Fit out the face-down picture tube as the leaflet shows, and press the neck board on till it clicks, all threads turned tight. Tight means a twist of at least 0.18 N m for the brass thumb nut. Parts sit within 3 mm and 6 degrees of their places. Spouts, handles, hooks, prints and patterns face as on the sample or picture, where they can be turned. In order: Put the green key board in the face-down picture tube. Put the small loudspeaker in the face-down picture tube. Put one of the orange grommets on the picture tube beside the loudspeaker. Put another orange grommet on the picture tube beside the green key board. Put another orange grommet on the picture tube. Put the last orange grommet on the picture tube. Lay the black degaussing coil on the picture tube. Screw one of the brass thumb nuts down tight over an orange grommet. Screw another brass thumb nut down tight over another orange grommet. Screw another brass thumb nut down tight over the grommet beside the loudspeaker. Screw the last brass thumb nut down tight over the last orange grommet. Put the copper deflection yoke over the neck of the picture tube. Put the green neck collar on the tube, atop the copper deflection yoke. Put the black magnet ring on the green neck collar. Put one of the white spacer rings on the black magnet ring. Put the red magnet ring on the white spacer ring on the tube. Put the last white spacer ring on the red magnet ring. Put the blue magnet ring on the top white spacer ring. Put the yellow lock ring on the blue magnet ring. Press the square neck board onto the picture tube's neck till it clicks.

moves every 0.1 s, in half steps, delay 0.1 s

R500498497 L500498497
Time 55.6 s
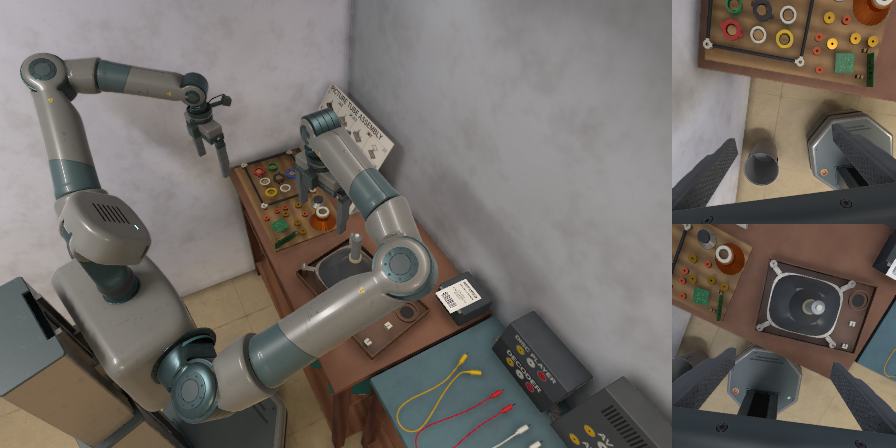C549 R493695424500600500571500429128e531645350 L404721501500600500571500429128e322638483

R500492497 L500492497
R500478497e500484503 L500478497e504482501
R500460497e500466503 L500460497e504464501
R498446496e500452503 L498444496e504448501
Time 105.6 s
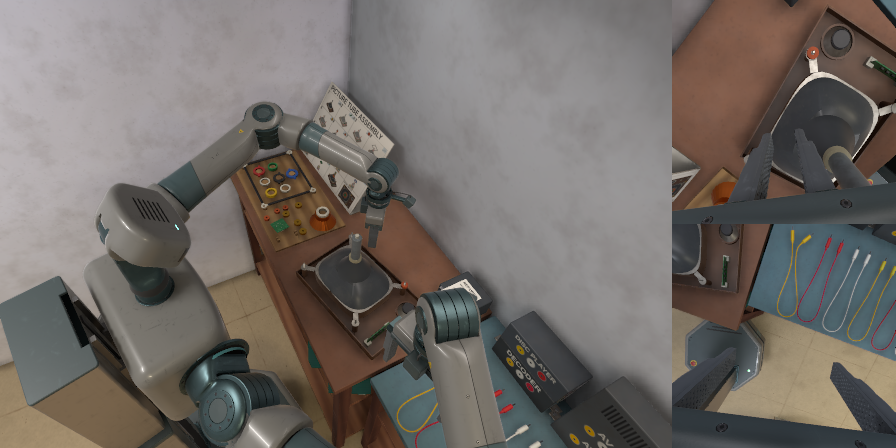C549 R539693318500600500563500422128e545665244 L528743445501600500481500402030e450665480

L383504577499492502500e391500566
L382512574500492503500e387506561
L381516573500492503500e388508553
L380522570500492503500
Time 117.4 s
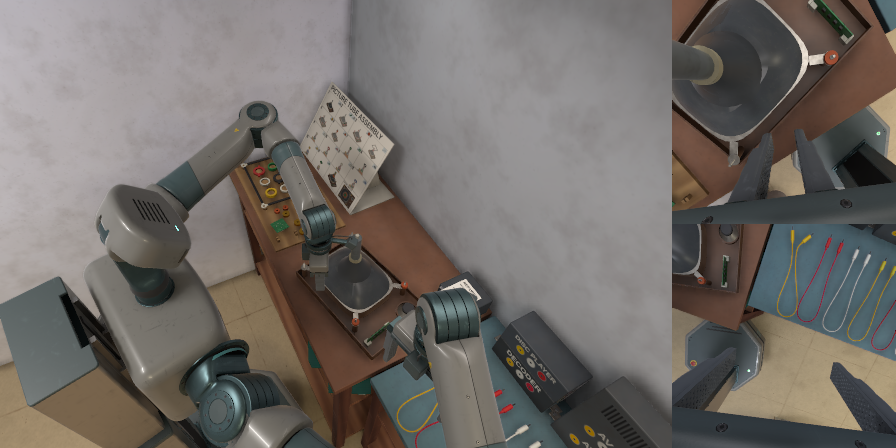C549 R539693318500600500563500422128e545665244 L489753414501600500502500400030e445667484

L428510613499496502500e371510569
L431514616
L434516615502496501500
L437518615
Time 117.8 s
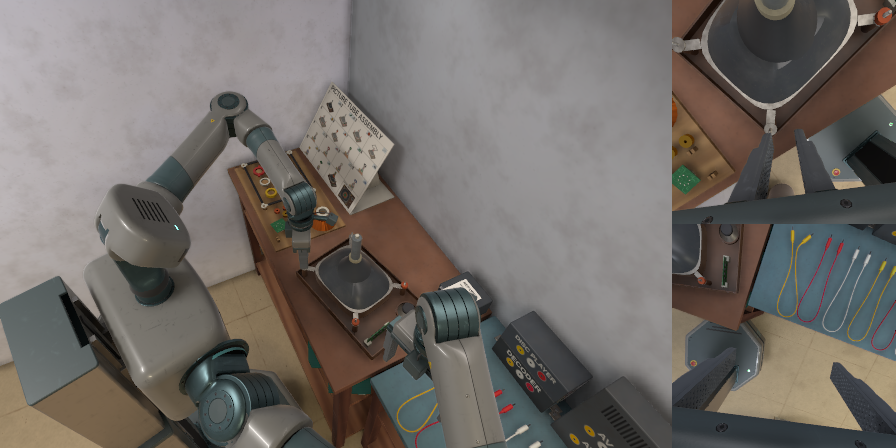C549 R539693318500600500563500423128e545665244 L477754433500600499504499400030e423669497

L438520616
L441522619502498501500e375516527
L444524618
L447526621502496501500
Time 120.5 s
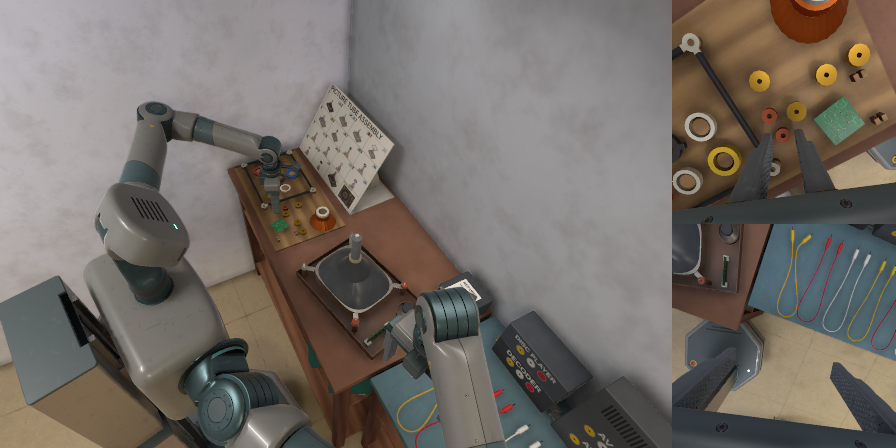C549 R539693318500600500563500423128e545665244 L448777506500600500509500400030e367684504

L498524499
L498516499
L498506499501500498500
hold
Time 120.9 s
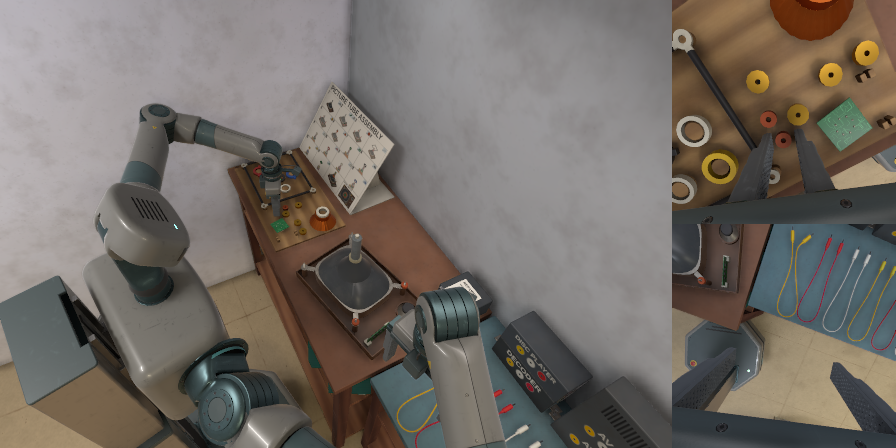C549 R539693318500600500563500423128e545665244 L448781506499600500509500400030e368686504

hold
hold
L498498499500500500485
hold
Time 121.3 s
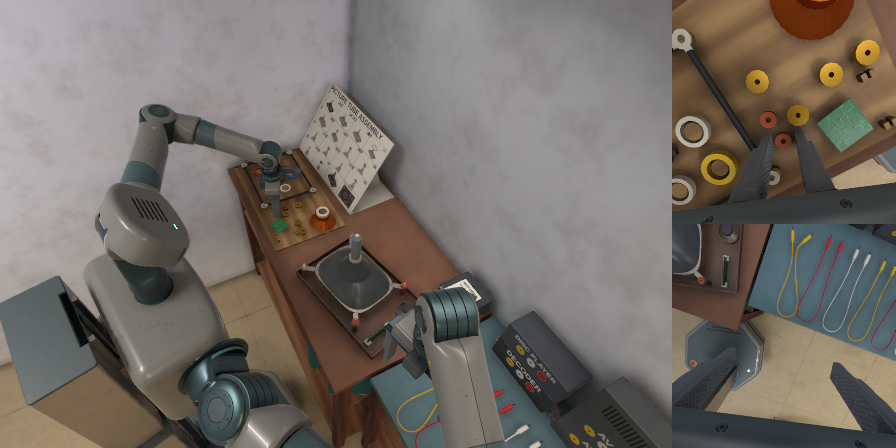C549 R539693318500600500563500423128e545665244 L448781506500600500509500400030e368686504

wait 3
L498498499500500500492
hold
hold
L500486500
L501472498e501484498
L510452493e507474500
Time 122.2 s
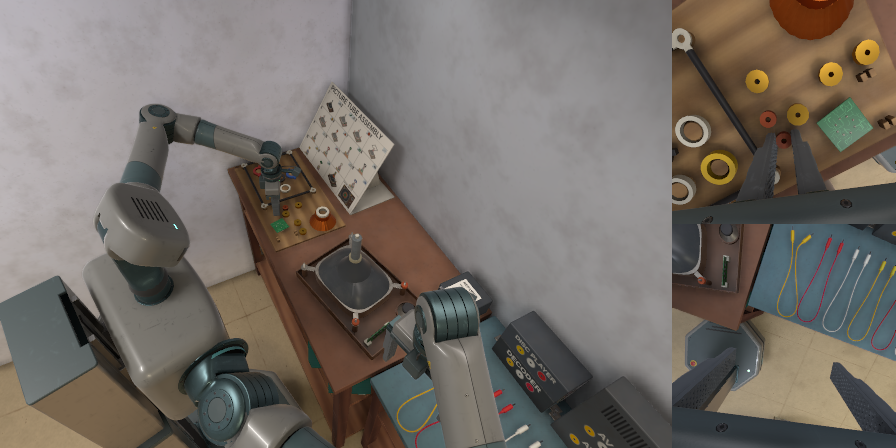C549 R539693318500600500563500423128e545665244 L448780506500600500509500400020e367685504

L525440486
L553438469
L579440454
L599448444
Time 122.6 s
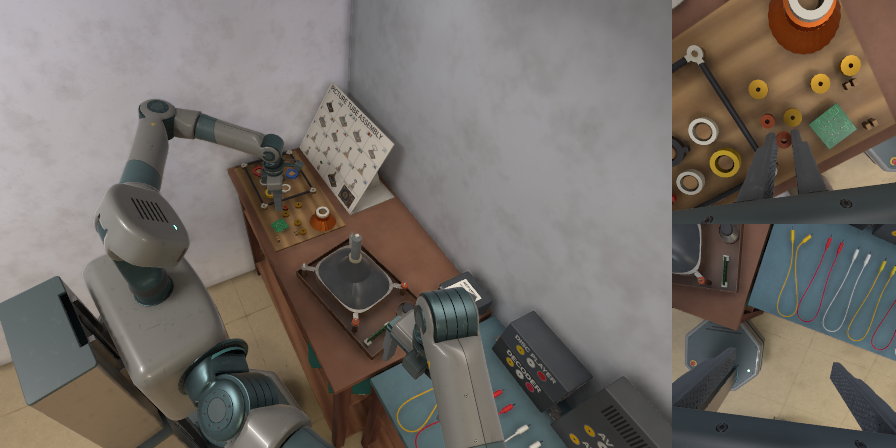C549 R538692318500600500563500422128e545665244 L454771503500600500509500400020e374680505

L605454439
L609460437e617478497
L611464435e619478491
L612468437e618478486
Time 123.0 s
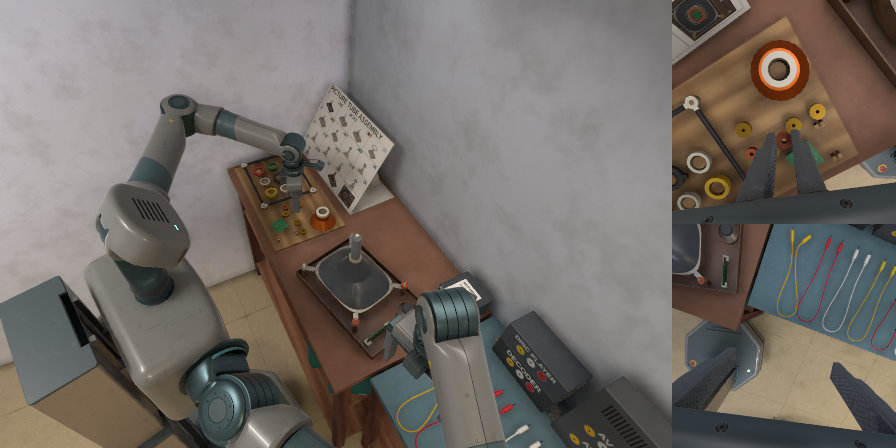C549 R539693318500600500563500423128e545665244 L470764494499600500509500400020e388678505

L612472437e621482478
L612474437
L611476435
L611482435
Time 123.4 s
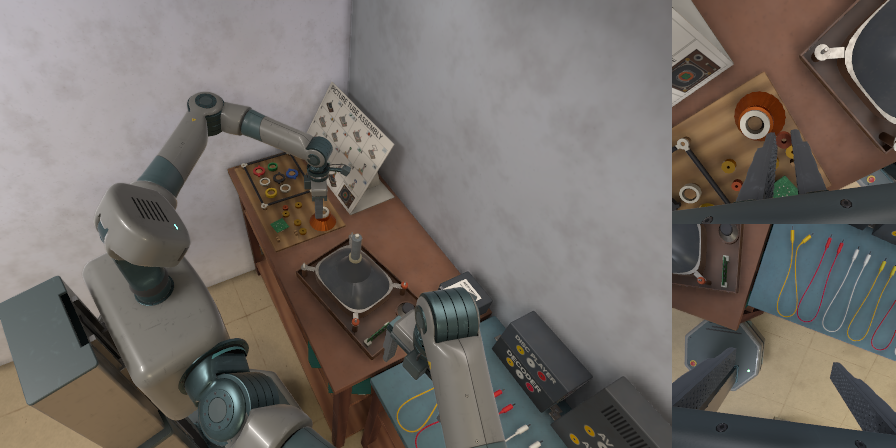C549 R539693318500600500563500423128e545665244 L493758481499600500509500400020e414673500

L609490437
L597504443e602506457
L581516455e584510461
L548526473
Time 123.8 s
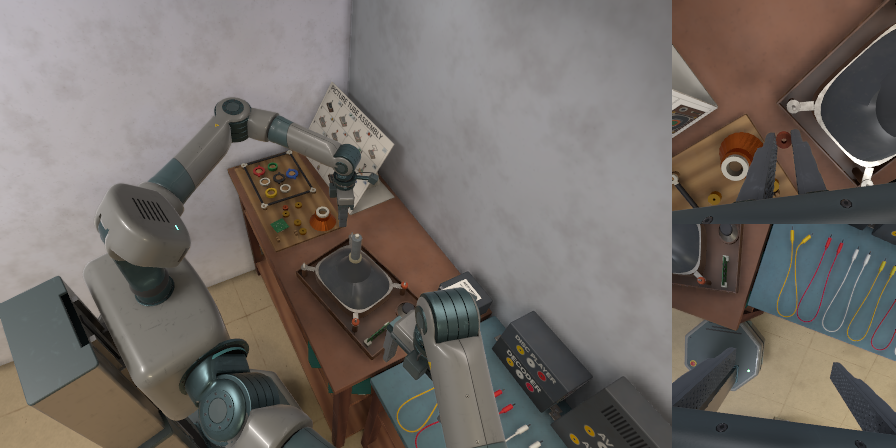C549 R539693318500600500563500423128e545665244 L509757472499600500509500400020e429674495

L521528488
L502518497
L497508500
hold
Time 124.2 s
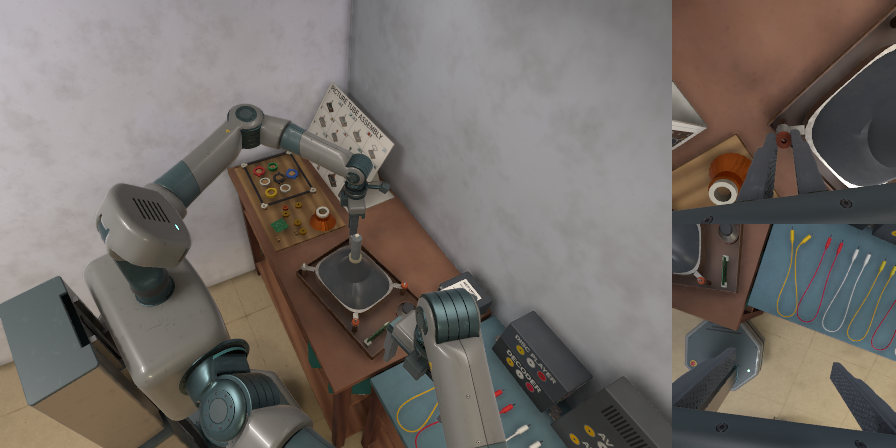C549 R539693318500600500563500423128e545665244 L516762468499600500509500400020e436676492

hold
hold
hold
hold
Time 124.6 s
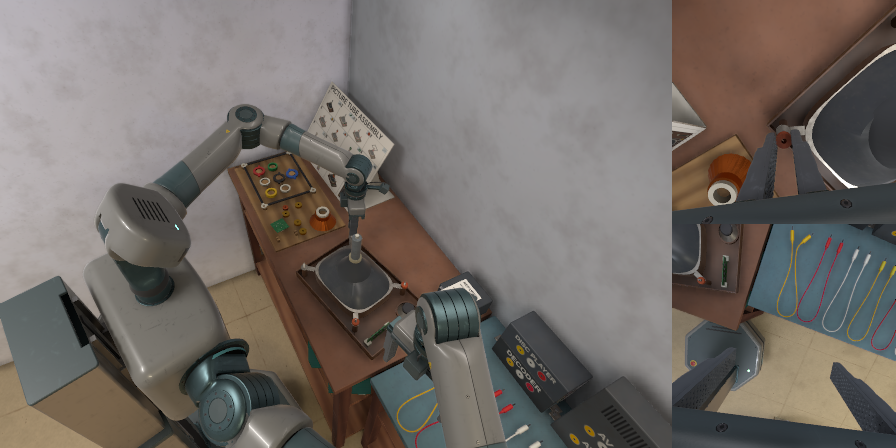C549 R539693318500600500563500422128e545665244 L516762468500600500509500400020e436676492

hold
L496498502
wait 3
L497500500
L498502499
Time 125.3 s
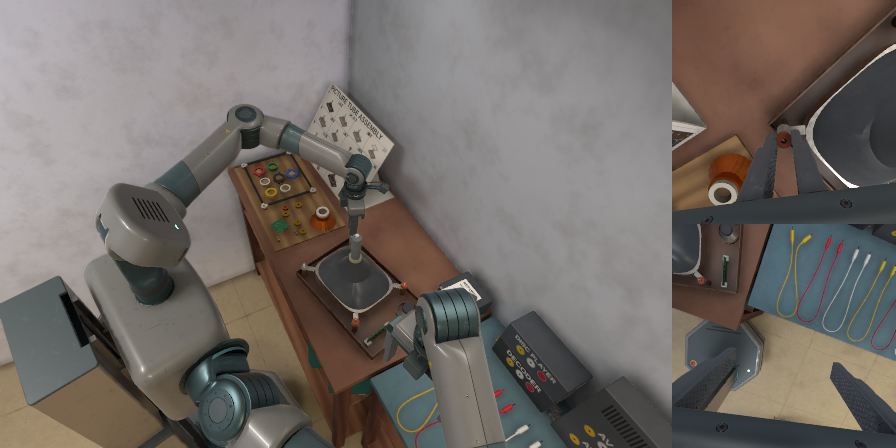C549 R539693318500600500563500423128e545665244 L516762469500600500509500400020e436676492

L498506499
L498512499
L497518500
L497524500
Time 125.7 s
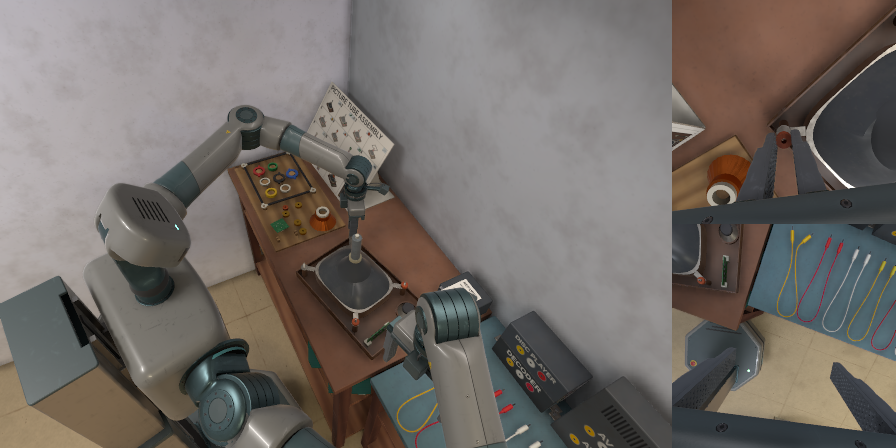C549 R539693318500600500563500423128e545665244 L516763468500600500509500400020e436677492

L497526500
L497528500
L497524500
L497520500
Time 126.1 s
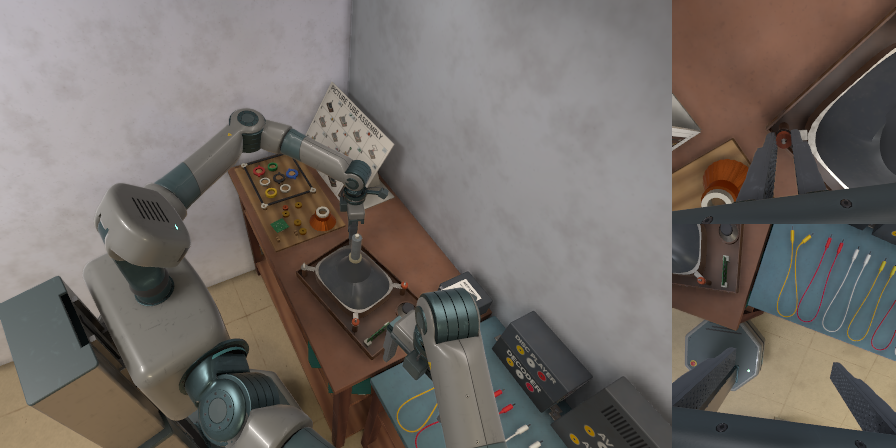C549 R539693318500600500563500423128e545665244 L516768469500600500509500400020e436680492

hold
hold
L497502500
L497498500
hold
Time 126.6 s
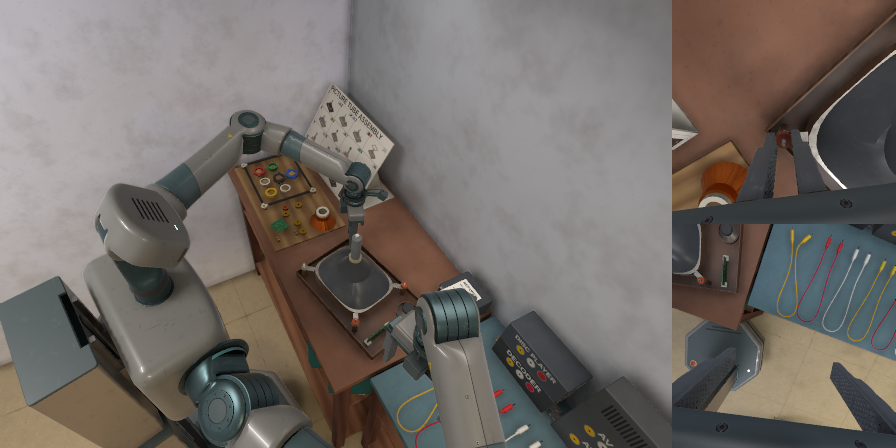C549 R539693318500600500563500422128e545665244 L516769469500600500509500400020e437681492

hold
hold
L497498500500500500510
hold
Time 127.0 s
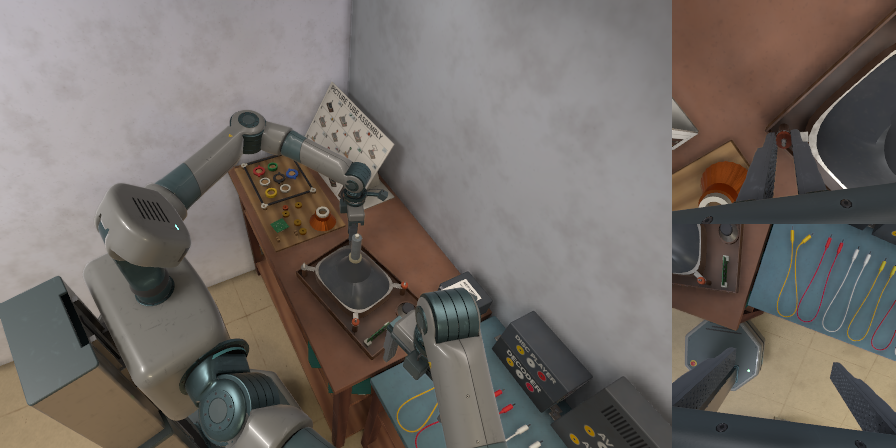C549 R539693318500600500563500423128e545665244 L516769469500600500509500400029e436681492

hold
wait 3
L498482499
L496464502
L487446508e486466505
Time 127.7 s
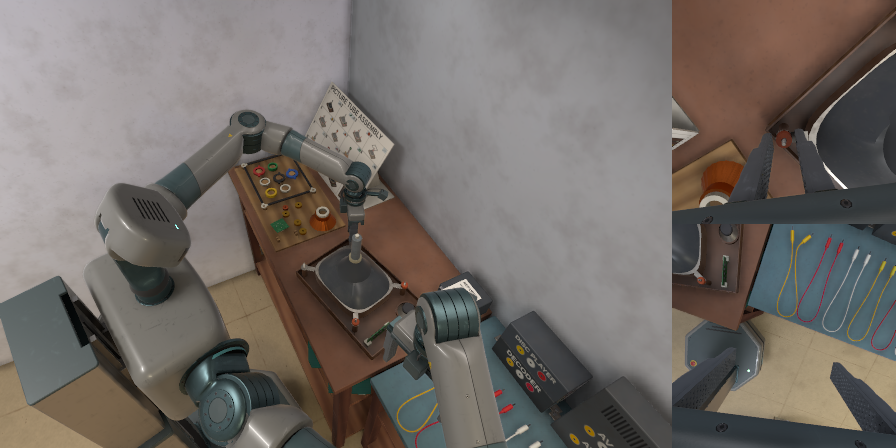C549 R539693318500600500563500423128e545665244 L516767469500600500509500400030e436680492

L471442518500504500500
L445450537500516500500
L419466555500528500500
L404484565500540500500
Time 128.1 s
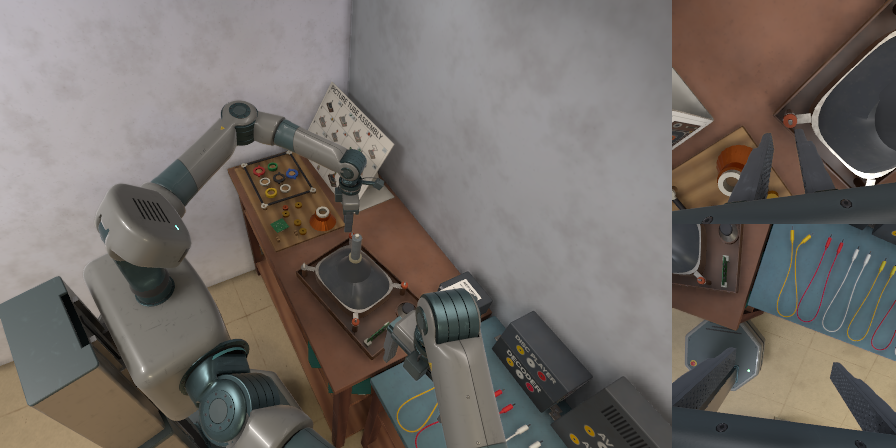C549 R539693318500600500563500423128e545665244 L510759472500600500503500400030e431675494

L397496568500544500500e400500537
L398502566500546500500e398506533
L400506567500548500500e400504527
L400510567499548502500
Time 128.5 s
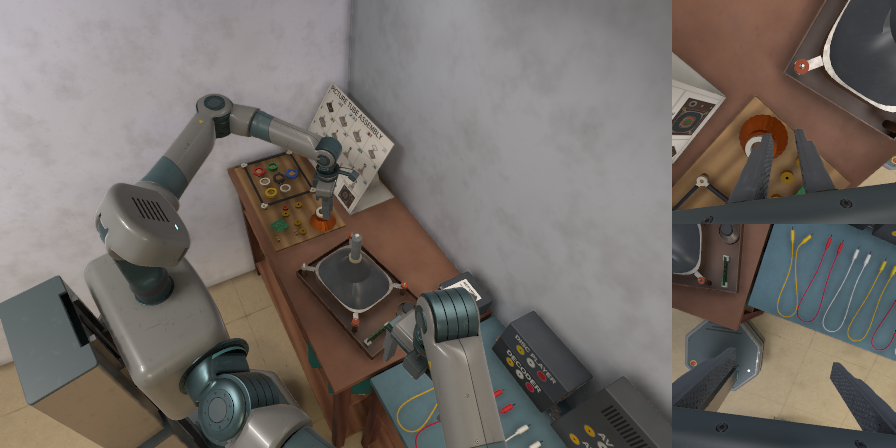C549 R539693318500600500563500422128e545665244 L493758484500600500477501403030e413674501

L400514567499548502500
L401518566499546502500
L402524564500546500500
L402530564500546500500e411520506
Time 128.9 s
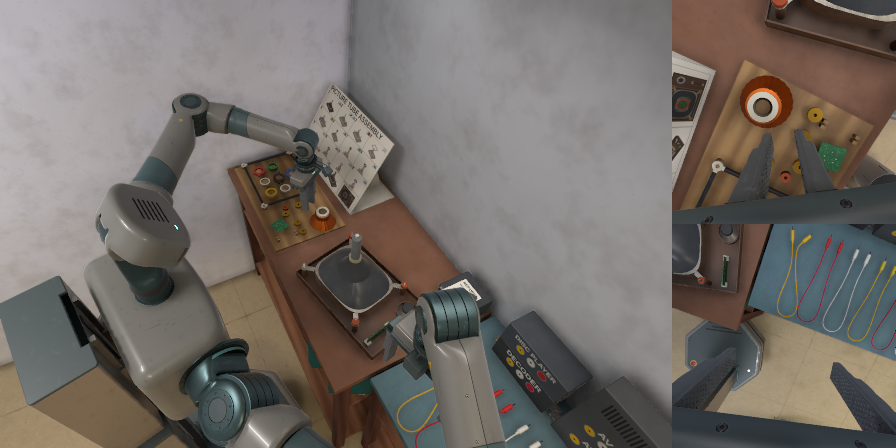C549 R539693318500600500563500422128e545665244 L476761496500600500450500413030e395677505

L406538562500546500500e416518502
L413550557500542500500
L426560549502536501500
L446558535502524501500
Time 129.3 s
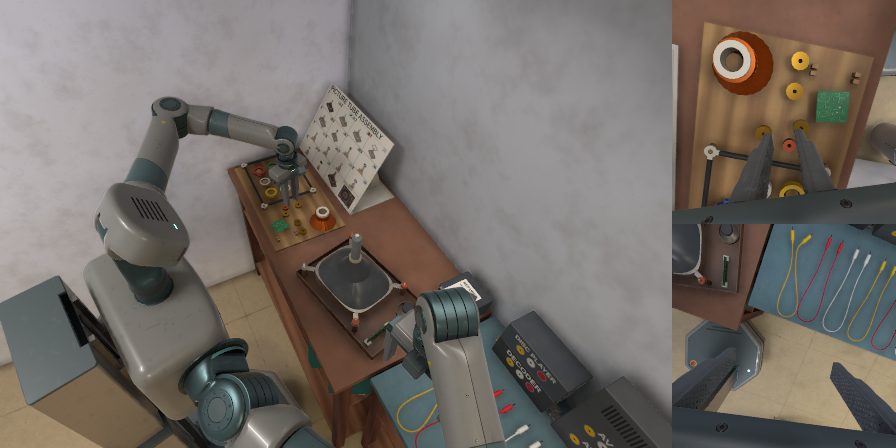C549 R538693318500600500563500423128e545665244 L459770508500600499427500432030e376682505

L471548518
L490528507
hold
hold
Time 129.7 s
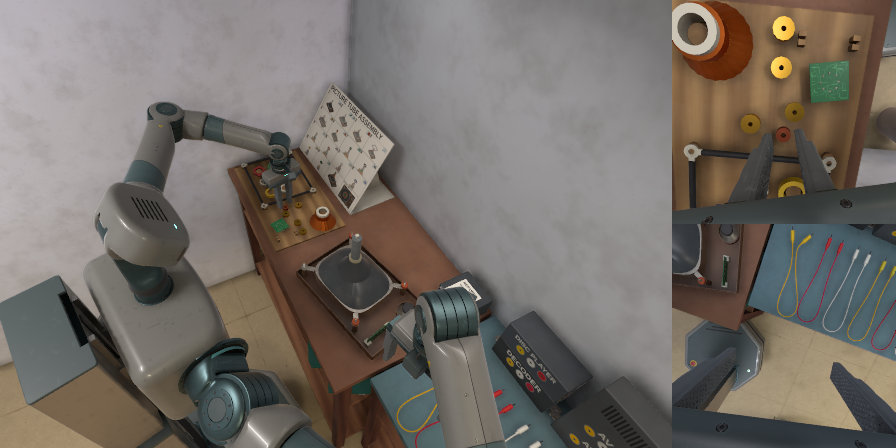C549 R539693318500600500563500422128e545665244 L455776510500600500424499435030e374684505

L498498499
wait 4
L501498498
hold
hold
hold
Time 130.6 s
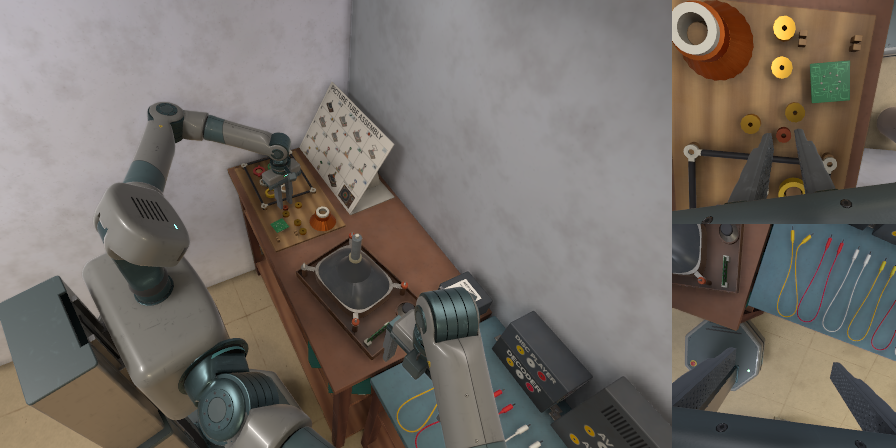C549 R539693318500600500563500423128e545665244 L455777510500600500424500435030e374684505

L498508499
L498518499
L498524499
L498524499
